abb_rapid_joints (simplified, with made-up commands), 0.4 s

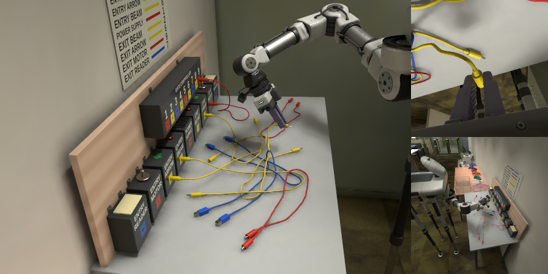R joints 67 107 -98 115 128 -96 -129, 561 -62 99, -52 7 -85, -14 -99 1, 12. Torso joints 638. Base. Camera 516 1052 643, 24 -85 -47, -97 -23 -8
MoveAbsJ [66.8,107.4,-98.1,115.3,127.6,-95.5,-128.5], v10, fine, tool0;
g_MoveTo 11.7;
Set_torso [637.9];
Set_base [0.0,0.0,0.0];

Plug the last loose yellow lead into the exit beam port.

MoveAbsJ [72.9,106.0,-97.1,110.0,133.2,-88.4,-109.7], v100, fine, tool0;
g_MoveTo 0.5;
Set_base [0.2,0.0,0.0];
